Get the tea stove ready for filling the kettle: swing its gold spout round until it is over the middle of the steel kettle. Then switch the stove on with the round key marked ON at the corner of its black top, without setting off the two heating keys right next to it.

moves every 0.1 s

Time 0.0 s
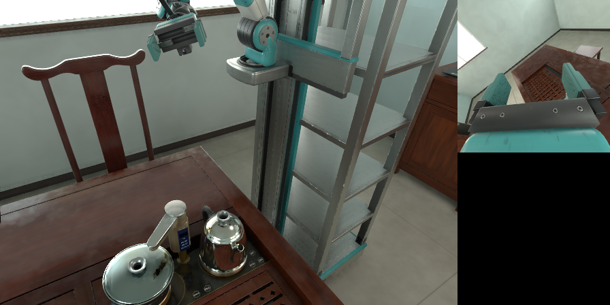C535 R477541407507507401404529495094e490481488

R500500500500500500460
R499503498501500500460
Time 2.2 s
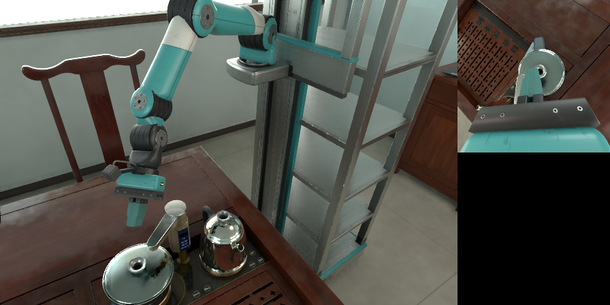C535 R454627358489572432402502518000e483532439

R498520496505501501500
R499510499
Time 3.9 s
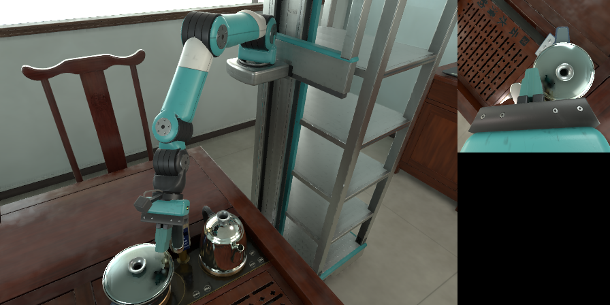C535 R471638352493575434401500511000e492541432

R532500504501495500500
R532500509501496500500
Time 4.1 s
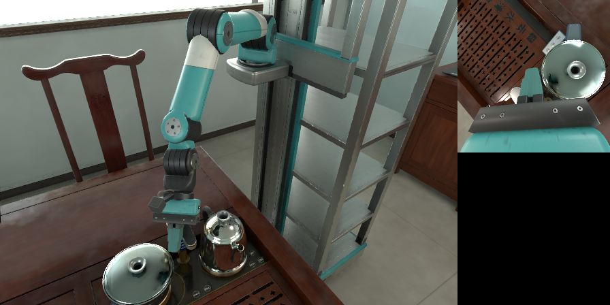C535 R478638353495576435400500507000e495539431

R530500513500497500500
R528500517500497500500
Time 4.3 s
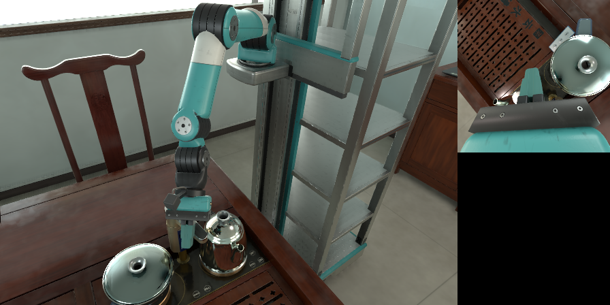C535 R484638356497576435400500505000e498536430

R526500521501498500500
R523501524501499500500
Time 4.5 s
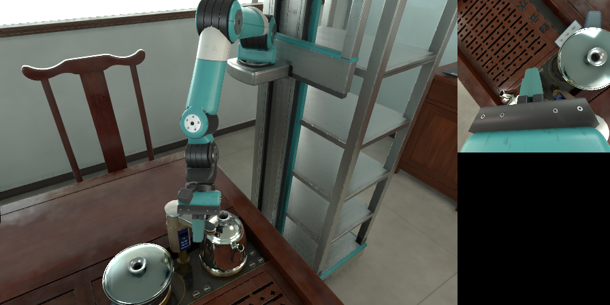C535 R490638360498576435400500503000e500532430

R518501524
R514500522
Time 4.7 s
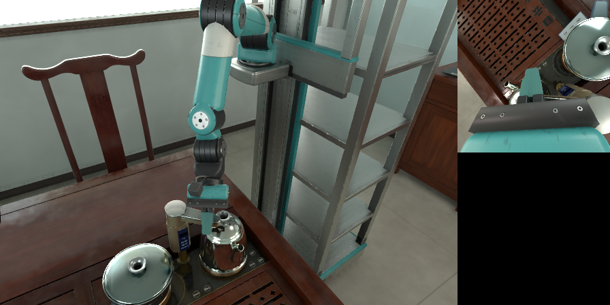C535 R494638366498576435400500503000e502530431

R510500518501500499500
R507501514
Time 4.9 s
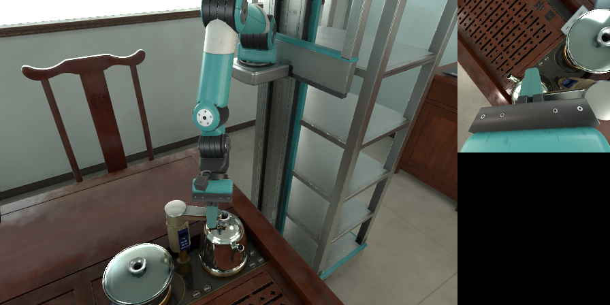C535 R496638370498576436400500503000e503528431

R503500508
R503501507
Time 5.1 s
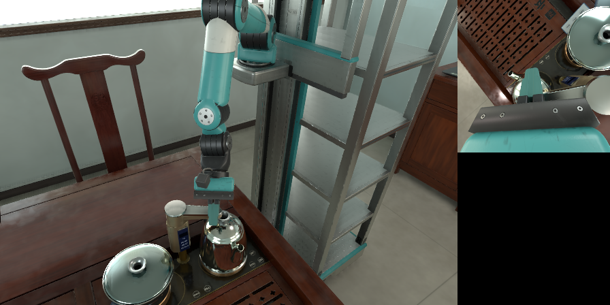C535 R497637371499576435400500502000e503527432

R502502507
hold
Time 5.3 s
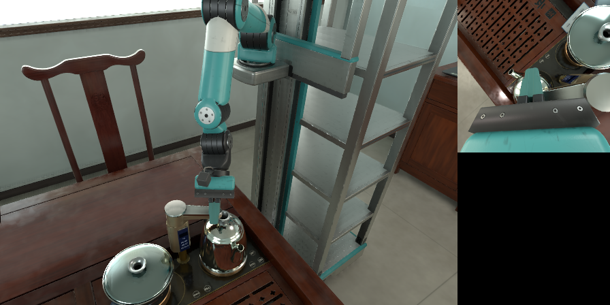C535 R497637372499576435400500502000e503527432

hold
R502502502502499501500
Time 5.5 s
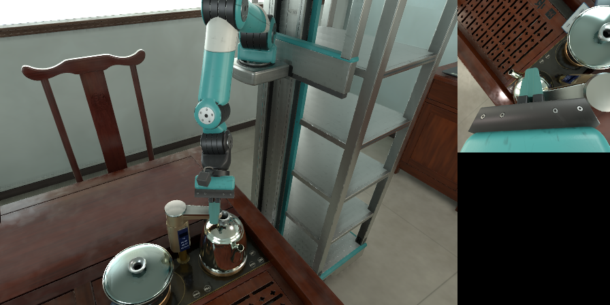C535 R497637372498576435400500502000e503527432

R504502500504497502500
R508500497505494503500
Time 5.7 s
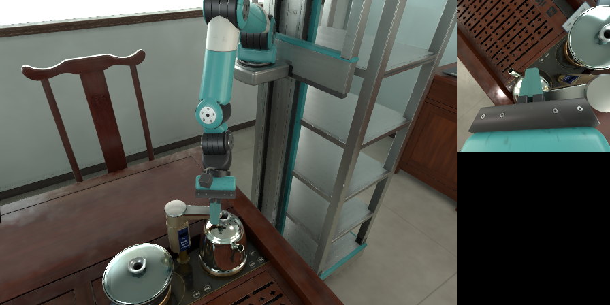C535 R498638372499578438400498499000e504526432

R512499493506491505500
R515498491508488507500
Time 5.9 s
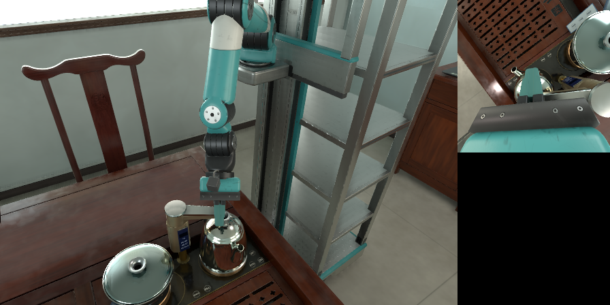C535 R501637370500581441401493491000e506526431

R518498492509487507500
R519499494510486507500
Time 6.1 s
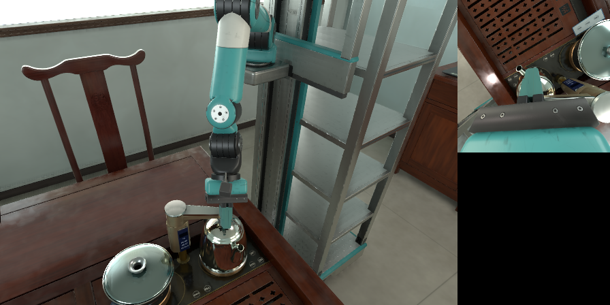C535 R506637369501585447403489480000e510525430

R520502497510486507500
R520505499509486508500
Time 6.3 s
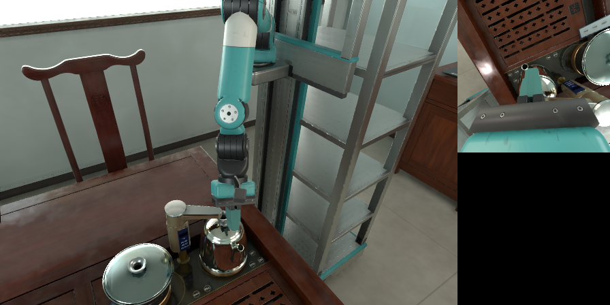C535 R510638368501589454406485469000e513525430

R520507501509486508500
R519509502509486508500
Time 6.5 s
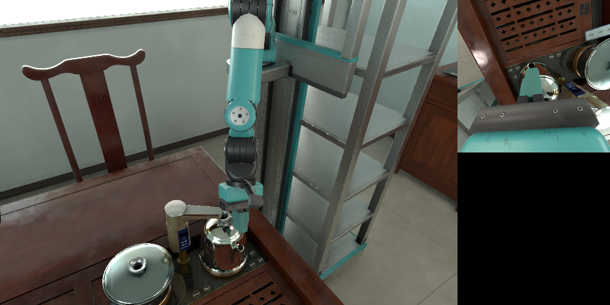C535 R514639369500592460411482457000e517526429

R518511503509486507500
R516513505510486507500
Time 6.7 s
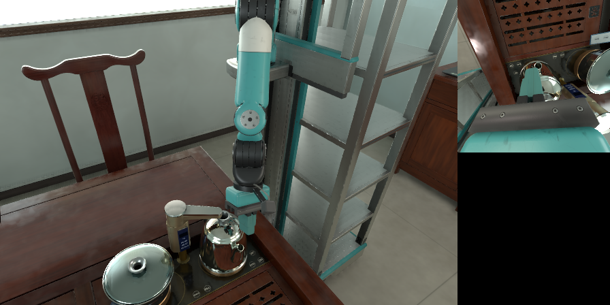C535 R518642370499594467418480447000e521528428

R515514505510486508500
R513515505509486508500
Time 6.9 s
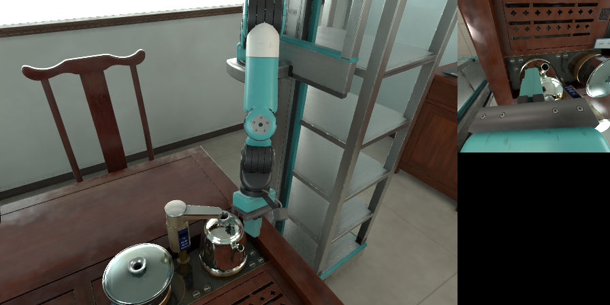C535 R521645371496596473425480437000e524531426

R511517506509486507500
R509518506509486507500
